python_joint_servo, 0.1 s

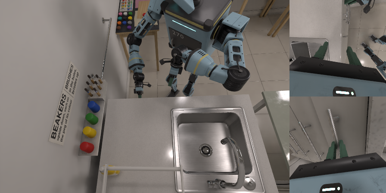R joints 53 28 -74 78 1 -11 -39, 566 -49 804, 67 61 -42, 32 27 91, 12. L joints 112 35 -92 129 76 -90 28, 399 116 1079, 36 3 -93, -84 -42 -34, 60. Torso joints 494. Base. Camera 861 427 1975, -27 -37 -89, -65 75 -11
right.servo_j([0.923, 0.488, -1.292, 1.367, 0.016, -0.189, -0.678])
right.gripper.move(0.012)
left.servo_j([1.961, 0.615, -1.609, 2.244, 1.334, -1.579, 0.495])
left.gripper.move(0.060)
torso.move(0.494)
base.move(0.000, 0.000, 0.000)

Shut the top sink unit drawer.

right.servo_j([0.942, 0.461, -1.306, 1.334, 0.020, -0.186, -0.682])
right.gripper.move(0.008)
left.servo_j([1.962, 0.616, -1.609, 2.246, 1.334, -1.579, 0.495])
